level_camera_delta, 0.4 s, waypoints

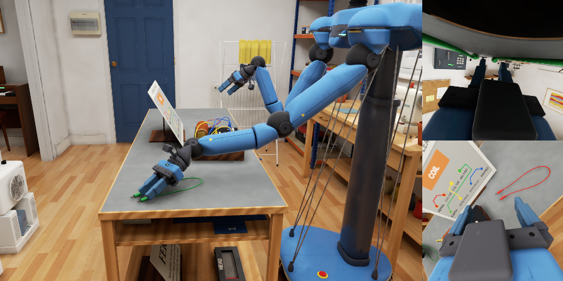R 80 265 1692, -72 66 21, 50 28 82, 94. L -202 468 900, -65 47 -60, 68 0 -73, 32. Base. Camera 493, 0 31 95, 100 -1 0

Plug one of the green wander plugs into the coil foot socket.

R500499500500499500500 L501507500500500500500 B500500500
